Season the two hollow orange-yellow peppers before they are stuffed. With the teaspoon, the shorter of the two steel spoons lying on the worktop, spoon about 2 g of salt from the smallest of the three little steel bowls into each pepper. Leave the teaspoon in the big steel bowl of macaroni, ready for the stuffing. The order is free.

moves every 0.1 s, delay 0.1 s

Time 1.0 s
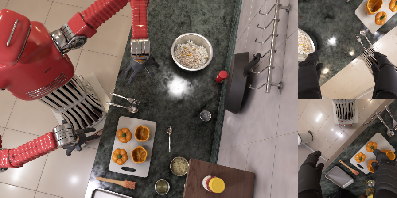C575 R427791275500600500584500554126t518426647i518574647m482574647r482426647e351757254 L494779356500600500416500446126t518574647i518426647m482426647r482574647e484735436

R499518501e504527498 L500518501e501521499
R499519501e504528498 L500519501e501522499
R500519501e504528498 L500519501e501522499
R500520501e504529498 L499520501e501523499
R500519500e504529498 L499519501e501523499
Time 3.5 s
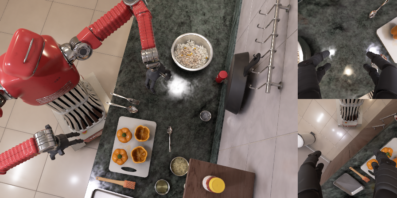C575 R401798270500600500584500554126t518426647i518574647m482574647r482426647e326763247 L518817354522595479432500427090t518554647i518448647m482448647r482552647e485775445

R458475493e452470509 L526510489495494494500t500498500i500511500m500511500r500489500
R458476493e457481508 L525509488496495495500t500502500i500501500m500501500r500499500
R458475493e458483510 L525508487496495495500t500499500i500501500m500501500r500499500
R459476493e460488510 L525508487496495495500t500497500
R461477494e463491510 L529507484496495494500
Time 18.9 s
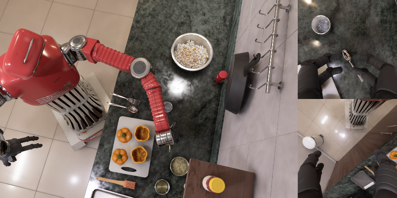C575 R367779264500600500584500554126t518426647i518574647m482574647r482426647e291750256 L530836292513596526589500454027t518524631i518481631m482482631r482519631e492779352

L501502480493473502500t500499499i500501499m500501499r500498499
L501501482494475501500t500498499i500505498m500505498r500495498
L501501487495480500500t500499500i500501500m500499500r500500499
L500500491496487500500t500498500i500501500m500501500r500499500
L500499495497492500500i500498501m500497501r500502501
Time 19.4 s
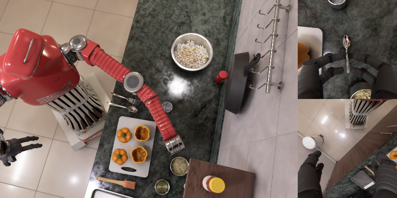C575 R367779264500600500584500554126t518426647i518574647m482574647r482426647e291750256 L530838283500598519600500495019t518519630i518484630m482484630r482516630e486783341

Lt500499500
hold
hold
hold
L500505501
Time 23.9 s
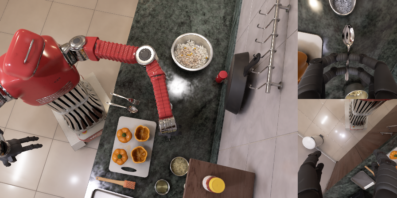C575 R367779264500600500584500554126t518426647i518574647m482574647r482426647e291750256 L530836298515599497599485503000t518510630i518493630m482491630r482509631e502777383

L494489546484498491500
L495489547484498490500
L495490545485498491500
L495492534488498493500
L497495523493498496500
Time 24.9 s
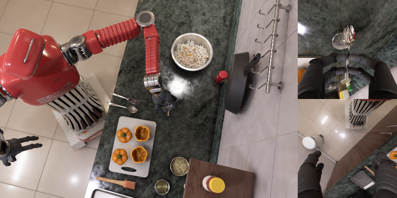C575 R367778264500600500584500554126t518426647i518574647m482574647r482426647e291750256 L527829324535588467594468515000t518510630i518493630m482490630r482509631e498788424

L499498501
L499496500495501502500
L499493499488502504500
L499490498481504507500t500498500m500503499r500494496
L499488497477505508500
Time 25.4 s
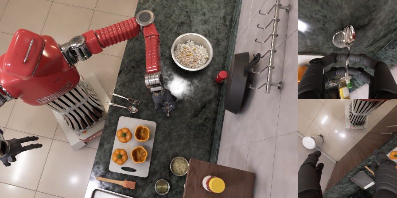C575 R367779264500600500584500554126t518426647i518574647m482574647r482426647e291750256 L527828323531585457595474517000t518510630i518493630m482490630r482509631e496791430

L499488498474506509500
L498490499474507508500t500499499
L498491501474507507500
L498493501474507505500r500494496
L499496502475507504500
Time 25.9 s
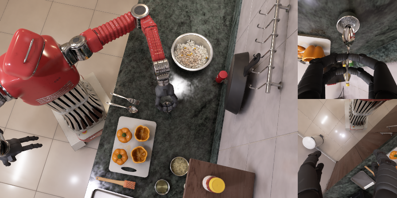C575 R367778264500600500584500554126t518426647i518574647m482574647r482426647e291750256 L526822321514560421599494512000t518509630i518493630m482490630r482509630e488799444

L499500503478506503500
L499505504483504502500e489516512
L499510504488501501500
L499511504492500500500
L499512503495500500500m500504498
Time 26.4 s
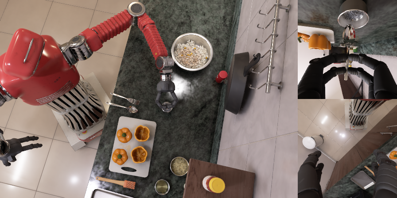C575 R367778264500600500584500554126t518426647i518574647m482574647r482426647e291750256 L525824321506534406600500507000t518509630i518493630m482490630r482508630e483806450

L499509502
L499507501
L499505500
L499504500
hold
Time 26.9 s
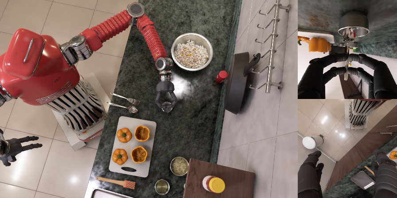C575 R366778264500600500584500554126t518426647i518574647m482574647r482426647e291750256 L525829322506530405600501507000t518509630i518493630m482490630r482509630e483807450

L500499501
hold
hold
Lr500495497
hold
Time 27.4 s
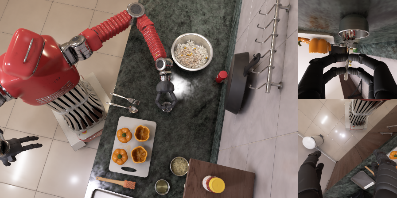C575 R367778264500600500584500554126t518426647i518574647m482574647r482426647e291750256 L525829322506531405600501507000t518509630i518493630m482490630r482509630e483807450

L499499500
L499500500
hold
L500500501
hold
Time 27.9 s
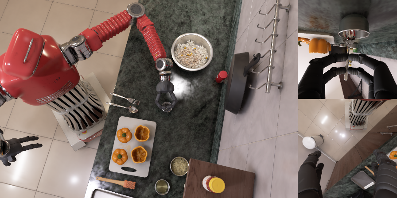C575 R366778264500600500584500554126t518426647i518574647m482574647r482426647e291750256 L525829322506530405600501507000t518509630i518493630m482490630r482509630e483807450

hold
hold
hold
Li500502499
hold
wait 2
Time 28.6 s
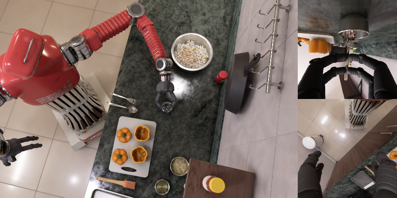C575 R366778264500600500584500554126t518426647i518574647m482574647r482426647e291750256 L525829322506531405600501506000t518509630i518493630m482491630r482509630e483807450

hold
hold
hold
hold
hold
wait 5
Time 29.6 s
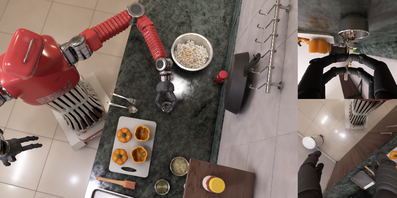C575 R366778264500600500584500554126t518426647i518574647m482574647r482426647e291750256 L525829322506531405600501507000t518509630i518493630m482491630r482509630e483807450

hold
Lm500504497
hold
hold
hold
hold
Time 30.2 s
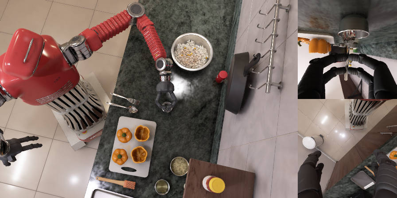C575 R366778264500600500584500554126t518426647i518574647m482574647r482426647e291750256 L525829322506531405600501507000t518509630i518493630m482490630r482509630e483807450

hold
hold
hold
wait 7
Li500502500
hold
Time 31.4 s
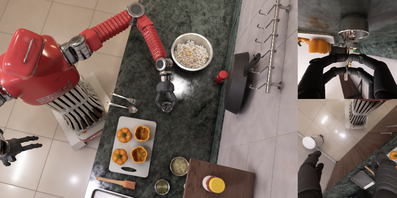C575 R366778264500600500584500554126t518426647i518574647m482574647r482426647e291750256 L525829322506531405600500507000t518509630i518493630m482490630r482509630e483807450

hold
hold
hold
hold
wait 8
L500499501
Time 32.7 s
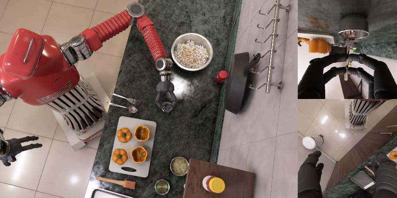C575 R366778264500600500584500554126t518426647i518574647m482574647r482426647e291750256 L525829322506531405600501507000t518509630i518494630m482491630r482509630e483807450

L500498502499499500500
L500498504499498500500
L500498506500497500500
L500499508500497500500i500502499
L500499508500497500500
L500499507500497500500
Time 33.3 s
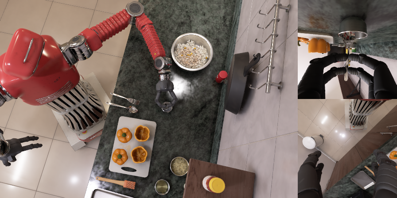C575 R366778264500600500584500554126t518426647i518574647m482574647r482426647e291750256 L525829325510530405599501511000t518509630i518494631m482491630r482509630e480808453

L500499506501497500500
L501499503504497500500
L501500500508497500500m500504498
L501500497510497501500
L501501496511497501500
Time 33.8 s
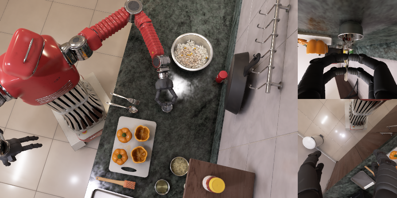C575 R366778264500600500584500554126t518426647i518574647m482574647r482426647e291750256 L526830326515537408599500516000t518509630i518494631m482491630r482509630e481802453

L502501496511497501500
L503502496511497501500
L503502496511497501500
L502502495511498502500
L501502494512499502500
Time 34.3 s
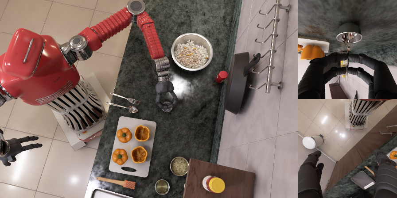C575 R366779264500600500584500554126t518426647i518574647m482574647r482426647e291750256 L527831324518555418598498521000t518509630i518494631m482491629r482509630e486798447

L501503493512500501500
L501503493511500501500
L501503494511500501500m500503499
L501503494511500501500i500502499
L501504493511500502500
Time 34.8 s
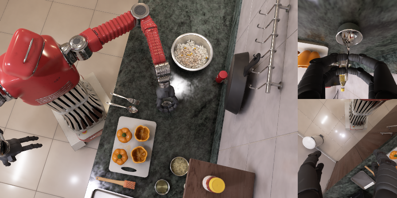C575 R366778264500600500584500554126t518426647i518574647m482574647r482426647e291750256 L528834321517571431598497521000t518509630i518494630m482491629r482509630e492795438

L500503493511500502500
L500503494511500501500
L500503494511500501500
L501504494511500501500
L501504495511500501500
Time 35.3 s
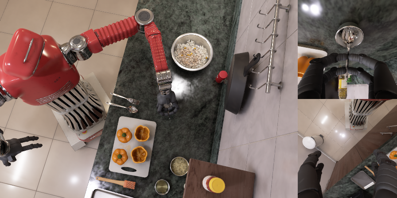C575 R367778264500600500584500554126t518426647i518574647m482574647r482426647e291750256 L528837318514583446598496520000t518509630i518494630m482491630r482509630e498793427

L500504495511500501500r500495496
Re499500500 L500504495511500502500e507490476
L500504495512500502500
L501504495514500502500
L500506495515500502500
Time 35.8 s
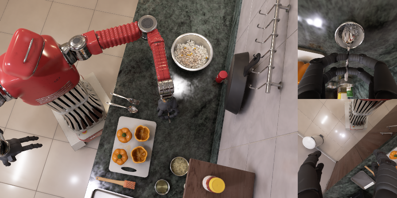C575 R367778264500600500584500554126t518426647i518574647m482574647r482426647e291750256 L529840316511593465598495519000t518509630i518494630m482491630r482509630e501788414

L501506495516500502500
L500505495518500502500
L500503495519500502500
L499503496520501502500
L498503497519503502500
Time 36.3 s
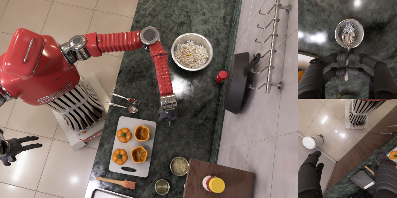C575 R367778264500600500584500554126t518426647i518574647m482574647r482426647e291750256 L529843314507600495598494517000t518509630i518494630m482491630r482509630e503784394

L497503499519504502500
L496502501521506501500
L496500503522507501500
L496498504520508500500
L497497504515506500500
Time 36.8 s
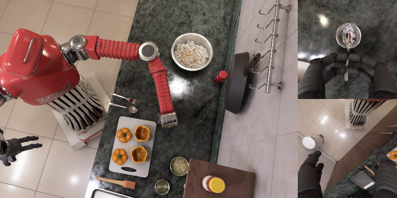C575 R367779264500600500584500554126t518426647i518574647m482574647r482426647e291750256 L527845315505595530600493505000t518509630i518494630m482491630r482509630e501783375

L498497503509504500500
hold
hold
hold
hold
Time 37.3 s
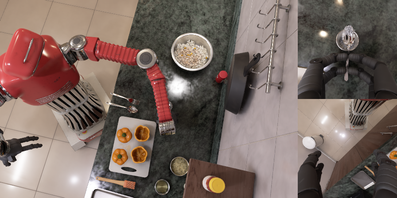C575 R367778264500600500584500554126t518426647i518574647m482574647r482426647e291750256 L527844316507591540600493499000t518509630i518494630m482491630r482509630e500782371

hold
hold
hold
hold
L497495498500502500500
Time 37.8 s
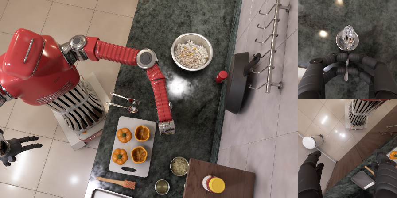C575 R367779264500600500584500554126t518426647i518574647m482574647r482426647e291750256 L527844316507591540600493499000t518509630i518494630m482491630r482509630e500782371

L493490495499504499500
L487481489499508498500
L483474484498510497500i500503498m500503499e494478495
L479468479498513497500e491472491
L477466476497515497500e491476489
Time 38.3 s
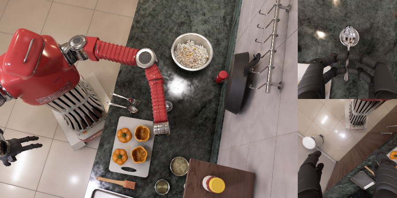C575 R367779264500600500584500554126t518426647i518574647m482574647r482426647e291750256 L522836310514592537599490488000t518509630i518494630m482491630r482509630e498775369

L474471473497515497500e491483486
L473478470497514498500
L472485466497513500500
L472492464497511501500
L471496462497511501500
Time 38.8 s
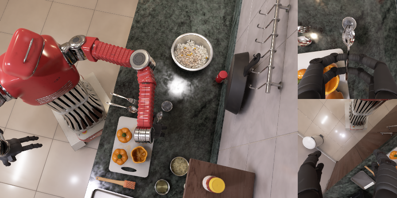C575 R366779264500600500584500554126t518426647i518574647m482574647r482426647e291750256 L509825294525593527592486464000t518509630i518494630m482491630r482509630e493769359

L470498462497511501500
L470498462497511501500
L471498463497511501500
L471497462497512502500
L471497463497511502500
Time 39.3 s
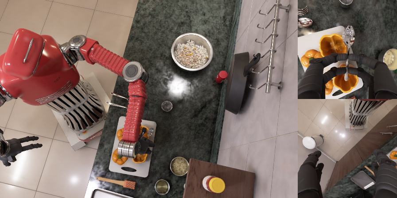C575 R367779264500600500584500554126t518426647i518574647m482574647r482426647e291750256 L494825274528595518584485447000t518509630i518494630m482491630r482509630e484769344

L472498464497511502500
L473497465497511501500
L476497468494509500500
L480497473491507499500
L489495482486502497500e502493505
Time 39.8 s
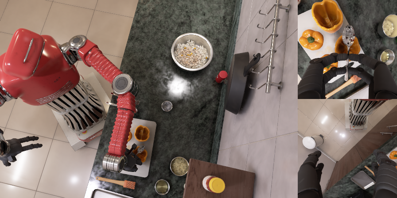C575 R366779264500600500584500554126t518426647i518574647m482574647r482426647e291750256 L481824255528596506573483434000t518509630i518494630m482491630r482509630e475770333

L495494488481498495500
L501494493477495494500
L505495497476493493500
L507494499475490492500
L506494499475489491500
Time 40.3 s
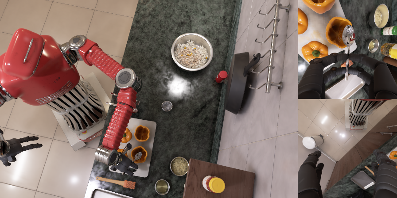C575 R367779264500600500584500554126t518426647i518574647m482574647r482426647e291750256 L481822249539589475573454450000t518509630i518494630m482491630r482509630e483767343

L505494500476488491500
L505495501477488491500
L505495501477487491500
L504496502477486491500
L504496503478486491500
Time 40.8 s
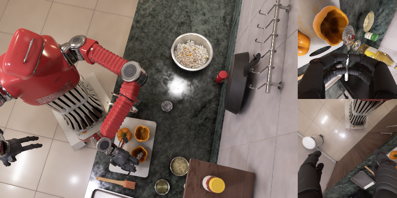C575 R367779264500600500584500554126t518426647i518574647m482574647r482426647e291750256 L484819248560565453570429492000t518509630i518494630m482491630r482509630e486767347

L504496504480485491500
L504496505481484491500e492505486
L503497504482484492500
L503497504483484491500
L503497504485484491500
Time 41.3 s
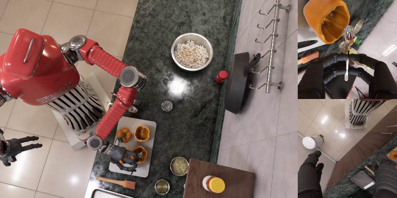C575 R366779264500600500584500554126t518426647i518574647m482574647r482426647e291750256 L487817250581537454555424534000t518509630i518494630m482491630r482509630e482771341

L502497504487484490500
L501497504489485491500
L501497503490486492500
L501498503492488493500
L500498502495492495500
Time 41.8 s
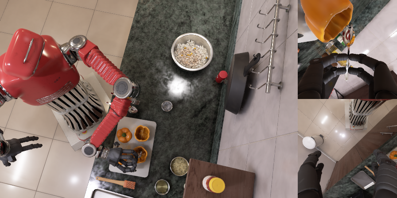C575 R367778264500600500584500554126t518426647i518574647m482574647r482426647e291750256 L489816252595516472530427562000t518509630i518494630m482491630r482509630e475777331

L500498502497495497500
hold
hold
hold
hold
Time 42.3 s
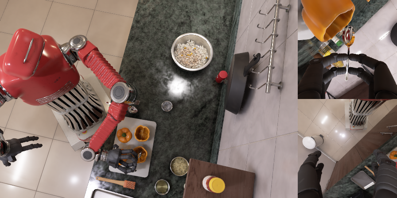C575 R367779264500600500584500554126t518426647i518574647m482574647r482426647e291750256 L489816252597511478523429566000t518509630i518494630m482491630r482509630e474778329

hold
Lm500502500
L501497503
L503495507501502502500
L507491514503504505500
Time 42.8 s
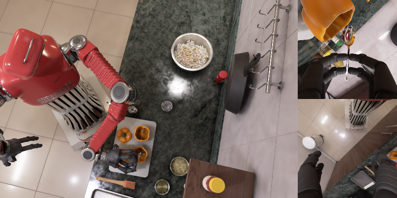C575 R367779264500600500584500554126t518426647i518574647m482574647r482426647e291750256 L489815253597511477524429566000t518509630i518494630m482491630r482509630e475778330

L511488523505506508500e523481530
L517488533507507511500
L521490540509509515500m500503499
L524495544509510517500
L525500546509510518500
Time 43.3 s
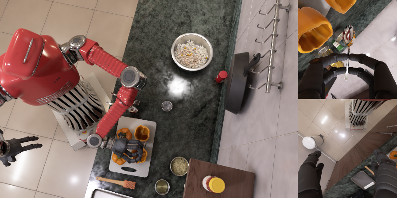C575 R367779264500600500584500554126t518426647i518574647m482574647r482426647e291750256 L497812267589532468545429553000t518509630i518494630m482491630r482509630e491770355

L525504547509510518500e528501573
L525505548509510519500e522504576
L525505547509509519500e516510573
L525506547508509520500e511517572
L525507545507509520500e505519567
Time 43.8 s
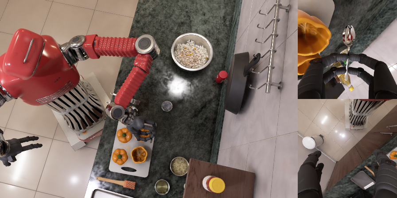C575 R367778264500600500584500554126t518426647i518574647m482574647r482426647e291750256 L509815291567564461575442533000t518509630i518493630m482490630r482509630e501773393

L526511545507508520500e500519560
L526513545507508520500r500495497
L525516544506507520500
L523517541505507519500
L520516537505506517500
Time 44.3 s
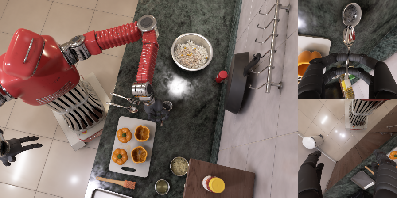C575 R367778264500600500584500554126t518426647i518574647m482574647r482426647e291750256 L521823314534586462594470516000t518510630i518493630m482490630r482509630e500784419

L516513529504505513500
L512509521503503510500
L507505512502501506500
L502501505
L500499502
